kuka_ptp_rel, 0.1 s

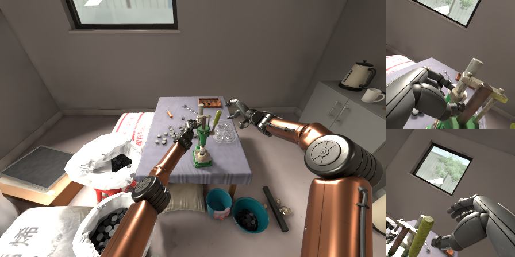R joints 19 48 13 71 -83 -31 62, 734 -187 463, 55 53 -64, 72 9 69, 50, tips 12 8 105, 18 71 105, 3 71 105, -10 72 102. L joints 2 106 100 23 8 -12 -49, 824 -48 329, 59 -77 -23, -79 -61 0, 14, tips 12 -20 103, 13 -58 104, 6 -36 56, -8 -35 50. Torso joints 28. Camera 67 -2 880, 79 -2 -62, -2 -100 0

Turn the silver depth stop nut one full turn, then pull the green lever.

R: GRIP(50.7)
L: PTP_REL {A1 -0.02, A2 0.40, A3 1.25, A4 0.48, A5 -2.34, A6 -0.83, A7 1.10}
L: GRIP(14.5)
